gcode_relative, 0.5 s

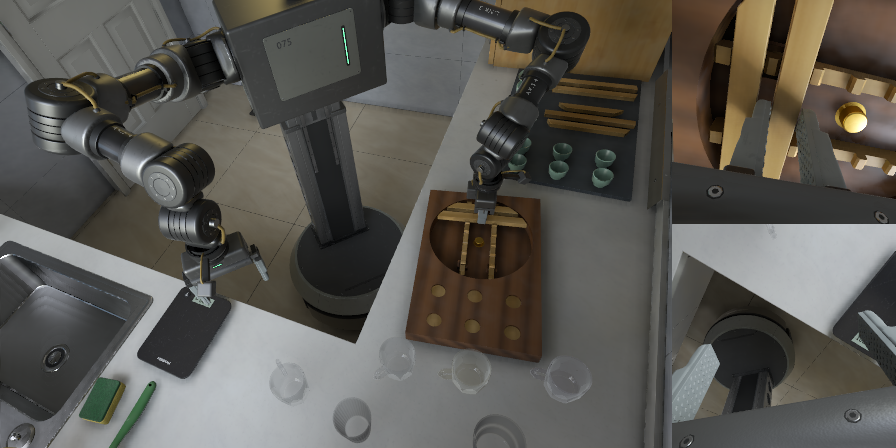R 550 -343 296, 0 0 -100, 0 -100 0, 110. L 463 279 52, 0 0 -100, 82 -58 0, 22. Base. Camera 1067 -204 1010, -62 10 -78, 35 92 -16

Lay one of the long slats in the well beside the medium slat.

T2 G91 G1 X-16.7 Y33.0 Z46.3 A0.0 B-0.1 C-0.4 S31.2
